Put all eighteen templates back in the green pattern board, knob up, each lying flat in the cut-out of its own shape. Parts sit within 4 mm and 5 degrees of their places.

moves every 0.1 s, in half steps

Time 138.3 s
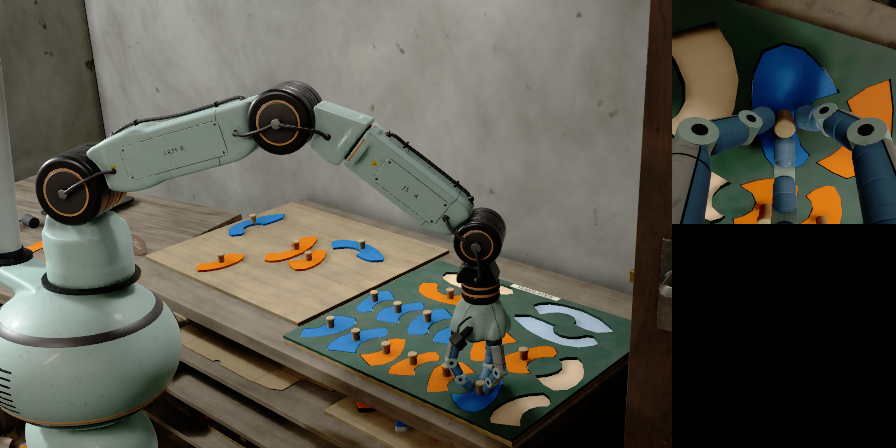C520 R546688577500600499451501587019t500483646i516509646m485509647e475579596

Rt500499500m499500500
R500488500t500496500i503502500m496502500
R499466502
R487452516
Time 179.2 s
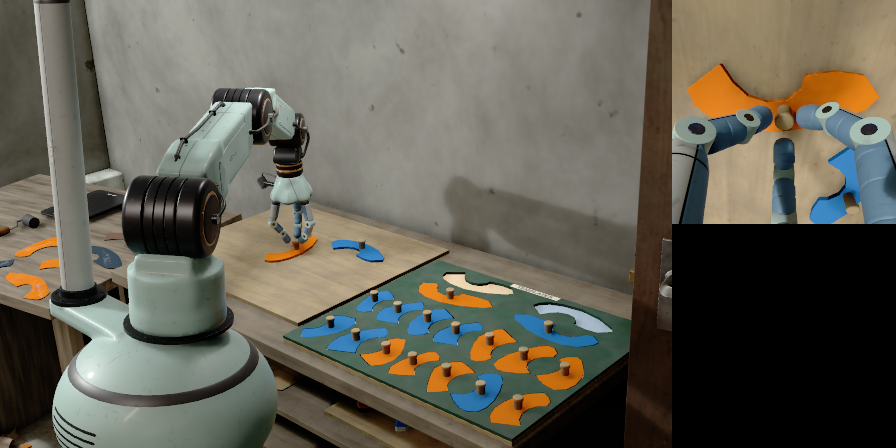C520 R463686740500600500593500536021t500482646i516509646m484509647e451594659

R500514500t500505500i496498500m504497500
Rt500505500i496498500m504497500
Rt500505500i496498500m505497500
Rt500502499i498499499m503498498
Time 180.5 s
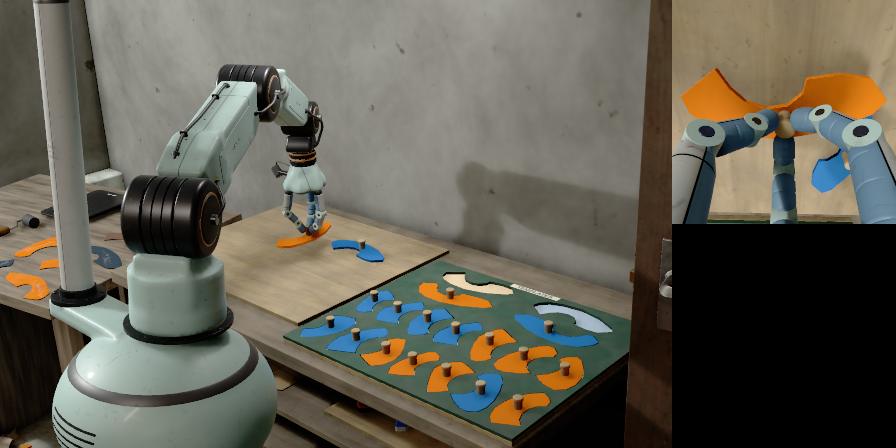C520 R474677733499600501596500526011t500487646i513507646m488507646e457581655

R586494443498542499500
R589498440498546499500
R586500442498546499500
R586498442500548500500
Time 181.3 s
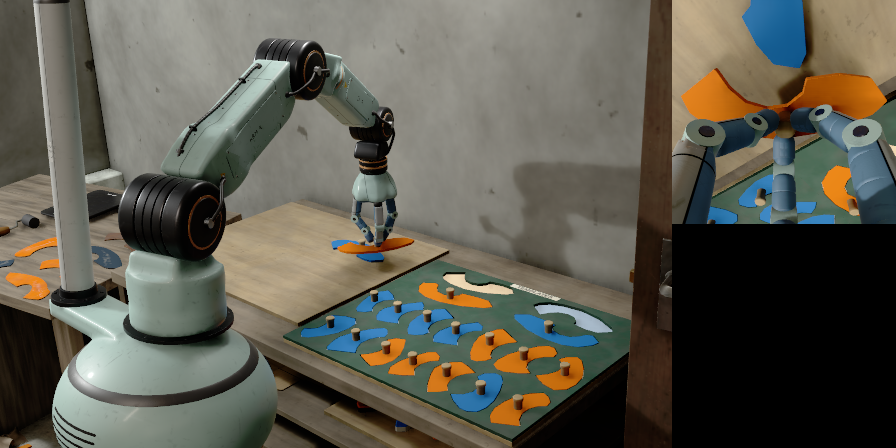C520 R512676708499600500591501458011t500487646i513507646m488507646e476570642

R586500442501546498500
R586500443499548497500
R588498442498548499500
R586498443500546500500
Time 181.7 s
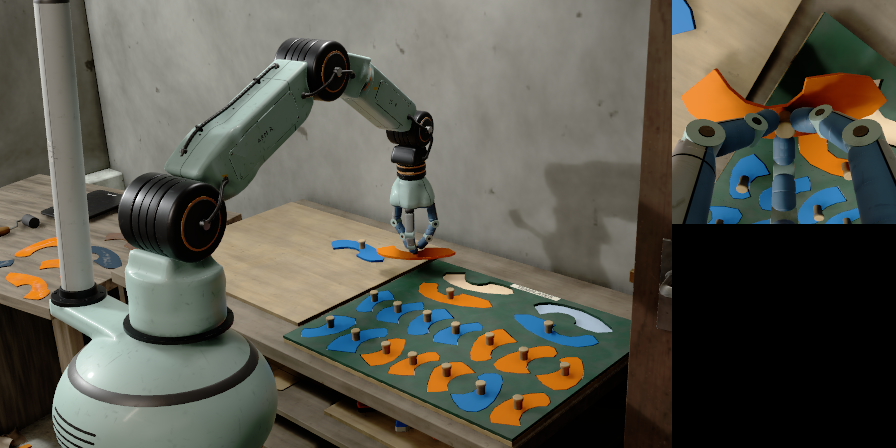C520 R531676696500600500570500428011t500487646i513507646m488507646e486570635

R586500443500546500500
R584502443498546499500
R582508446499540497500
R576516450501534498500
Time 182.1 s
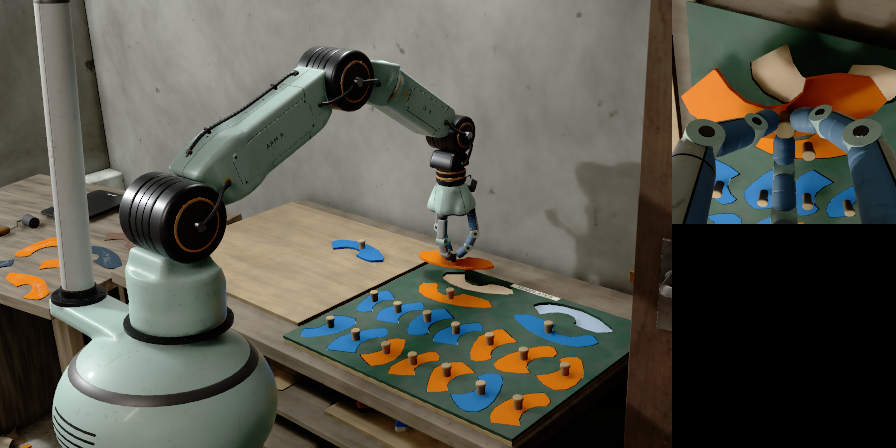C520 R549677684500600500542500409011t500487646i513507646m488507646e495573629

R553528464500522500500i487494493m512492493
R525532483500510500500
R509522493
R503508499
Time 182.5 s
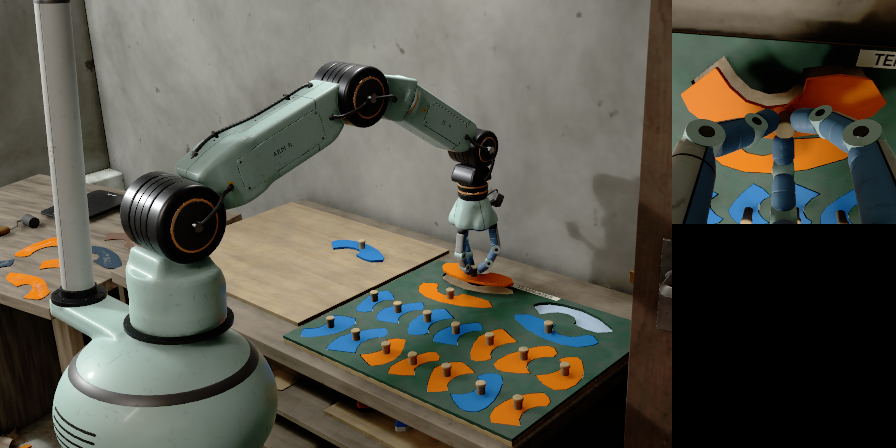C520 R557683678499600500532500405011t500487646i512507646m488506646e500579627

hold
hold
R499508502
R501516503
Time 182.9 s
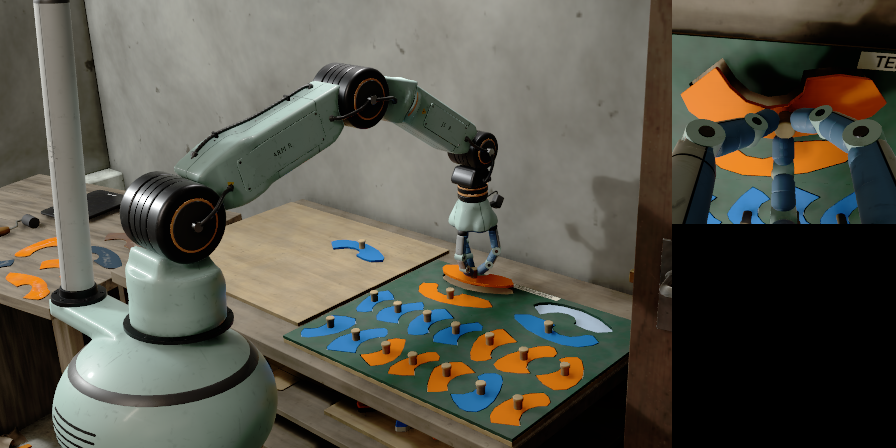C520 R557684679500600500532500405011t500487646i512507646m488506646e500580627

R501520503
R500516500501502498500
R498514499
R500510500
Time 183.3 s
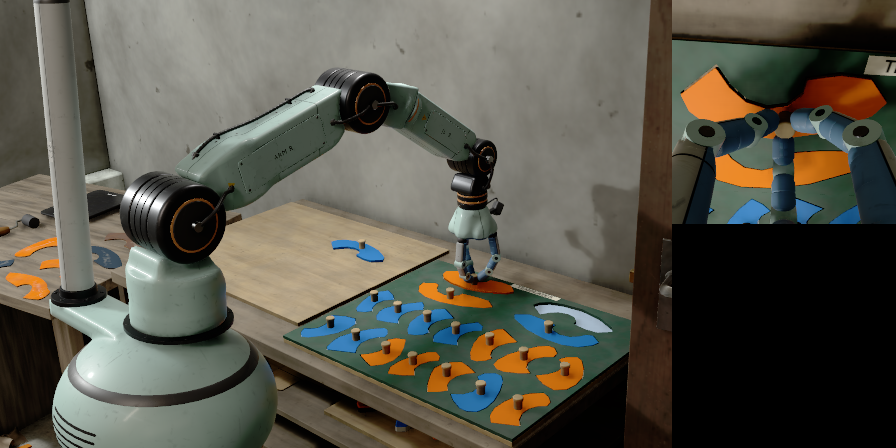C520 R557687679500600500531500405011t500487646i512507646m488506646e500582628

R500506500
R500502500
R500500500
hold
Rt500507496i490495495m509495495
Rt500503499i497498499m503498499
Rt500499500i501501500m499500500
Rt500497500i503502500m497501500
hold
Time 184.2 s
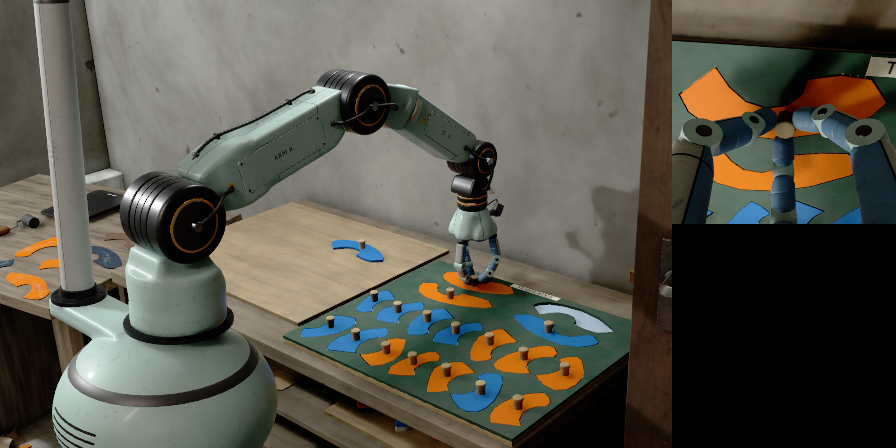C520 R557688679501600500531500405015t500485646i514508646m486507647e501582628

hold
R500498500t500495500i503501500m497502500
R500480500i503501500m497503500
R496460505500498500500
R479450524500494500500t500498500
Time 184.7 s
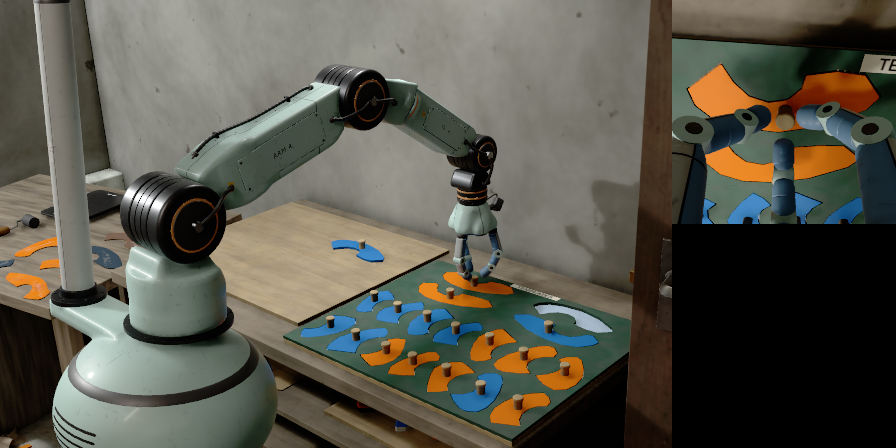C520 R557684679501600500532500405025t500480646i518510646m482510646e500579627

R457452544500486500500
R439468561501474498500
R430486570501464498500
R428496576501456498500
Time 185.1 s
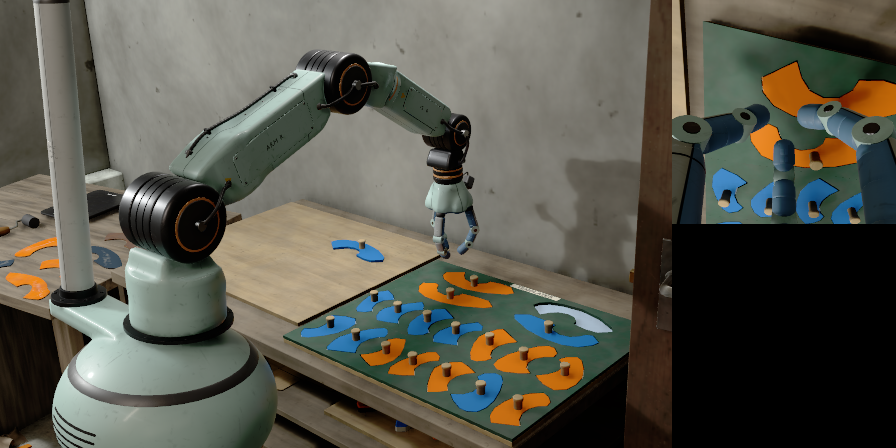C520 R545676691502600501549500413026t500479646i518510646m482511646e492574633

R429500574502450496500
R426500575502448496500
R429500574500450496500
R428500576500450496500
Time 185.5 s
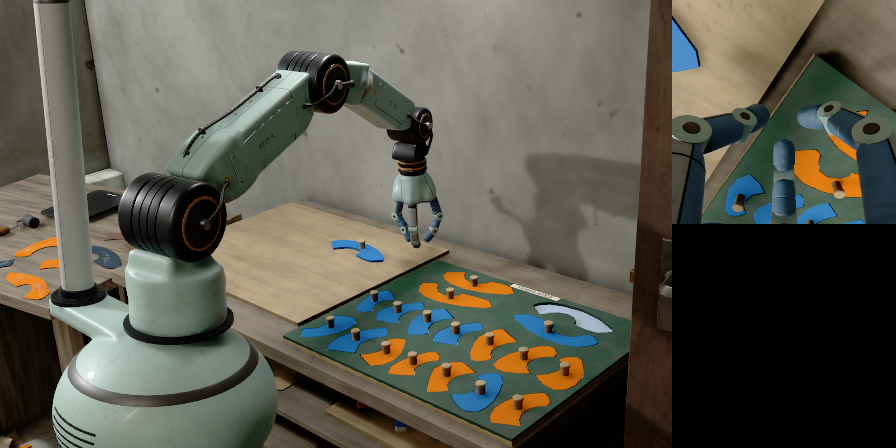C520 R529676707504600502578498437026t500479646i518510646m482511646e483576641

R426502575500450496500
R426500575500450496500
R427502573500450496500
R430504572500452496500
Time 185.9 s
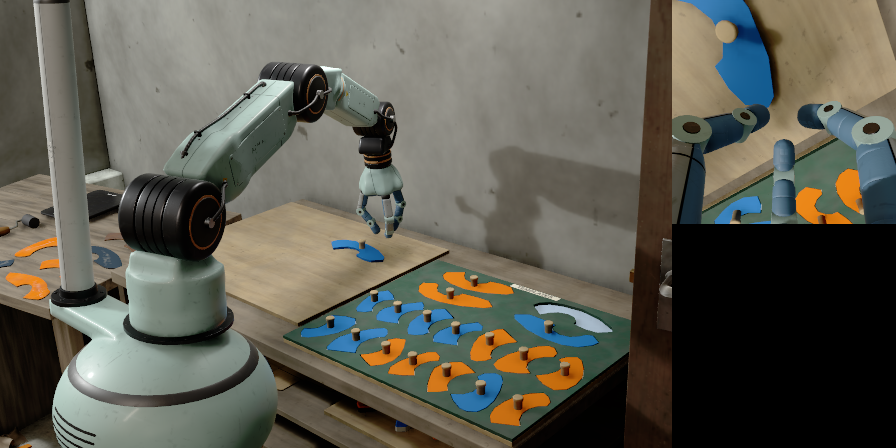C520 R513676724507600504596495471026t500479646i518510646m482511646e474582648

R436506566500460496500
R449512552501472498500
R463516536501482498500
R481510518501492498500
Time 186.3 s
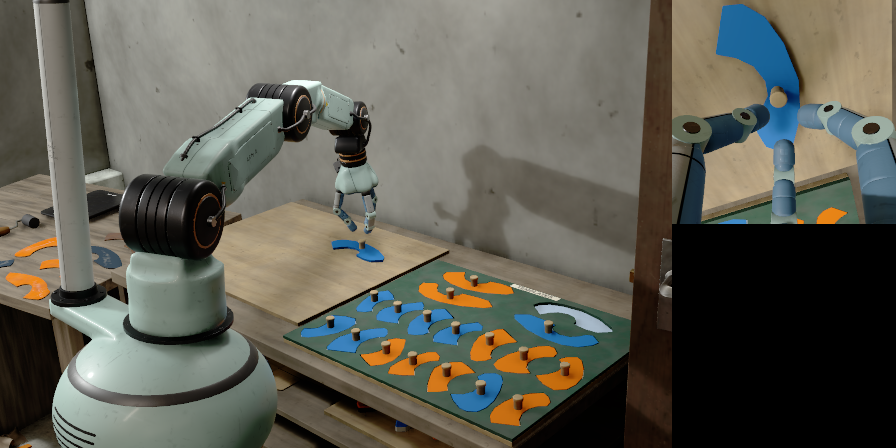C520 R501679735508600505599492493026t500479646i518510646m482511646e468592654

hold
hold
hold
hold
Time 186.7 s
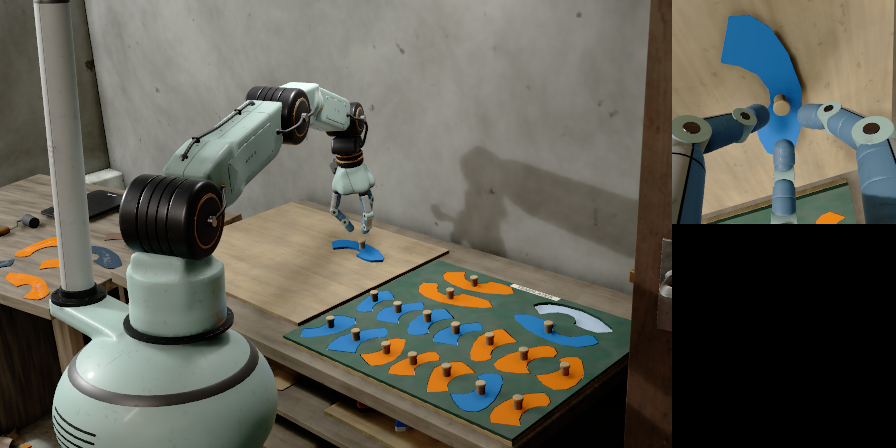C520 R501679736508600505600492494026t500479646i518510646m482511646e467593654

R502524501500498500500
R503546499500496500500t500504500i496498500m504498500
R501544498
R500528500500498500500t500504500m504498500
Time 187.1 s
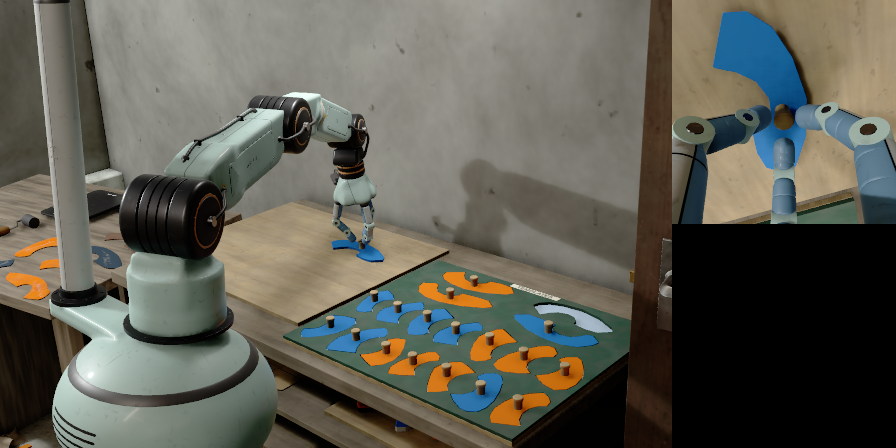C520 R501686736508600505600492496021t500482646i516509646m484509647e467598655

R500514500t500504500i496498500m504497500
Rt500504500i496498500m504497500
R500500500t500504500m504497500
Rt500501500i498499499m502499499
Rt500505497i493496496m507496495
Rt500509495i488493493m512493492
Rt500510495i487492492m514492492
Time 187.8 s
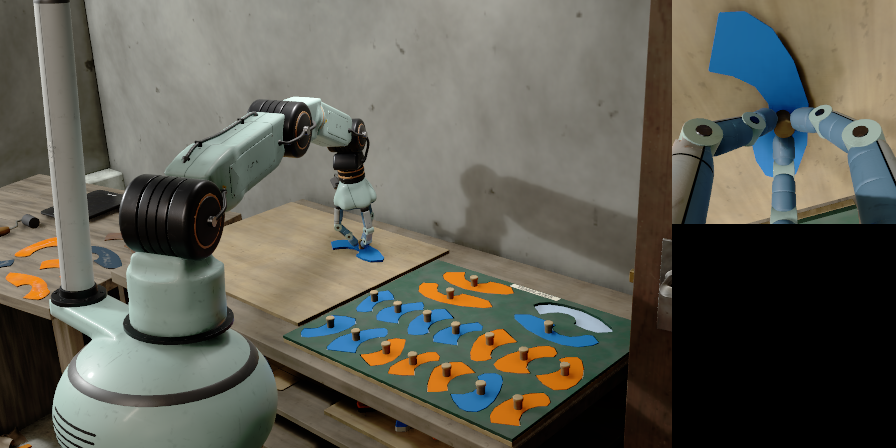C520 R501688736508600505600492497012t500486646i513507646m488507646e467599655

Rm513493493
R500488500
R500468500
R514454487m512493493
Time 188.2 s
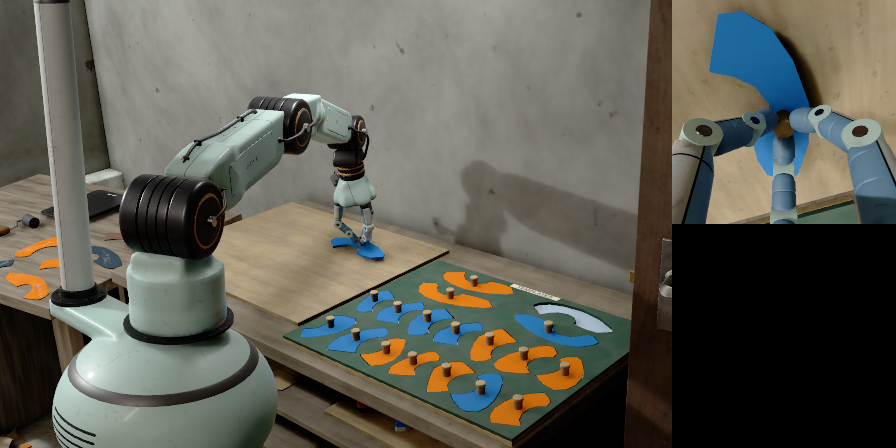C520 R501685736508600505600492497011t500486646i512507646m489506646e467597654

R537448464
R560460443
R571478433
R575492428
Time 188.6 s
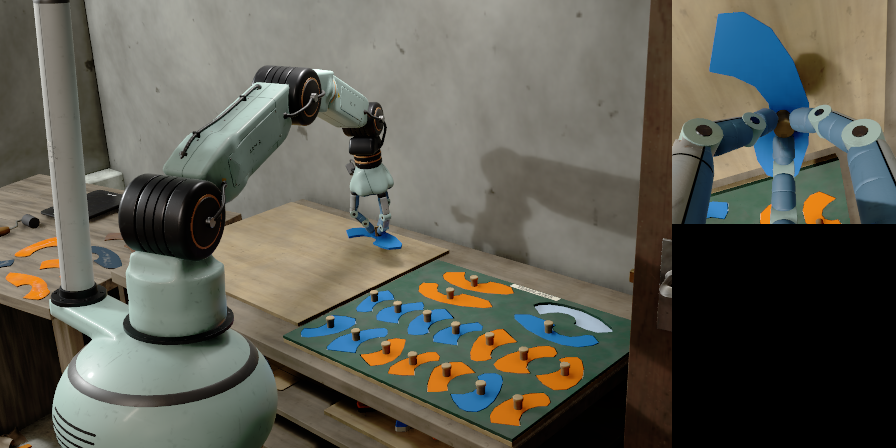C520 R513677725508600506600492496011t500486646i512506646m489506646e474582648

R573496427
R575498428
R578498425
R576500424
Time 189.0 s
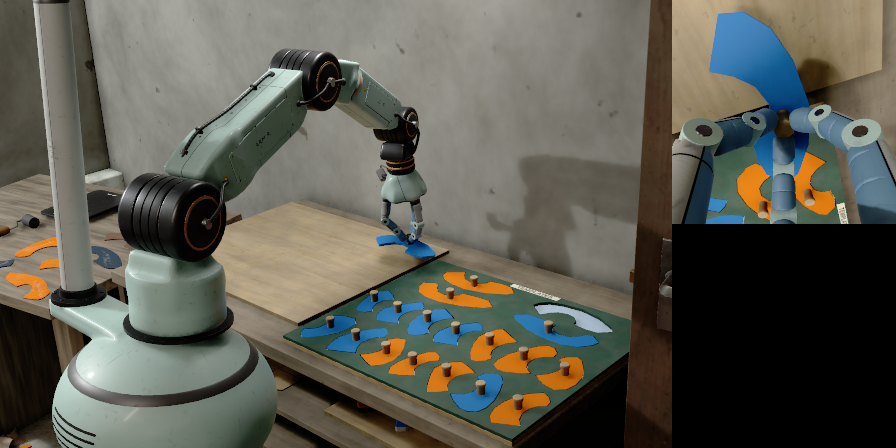C520 R529676709508600506600492497011t500486646i512506646m489506646e482574640

R576498426
R576500426
R575498428
R576498426
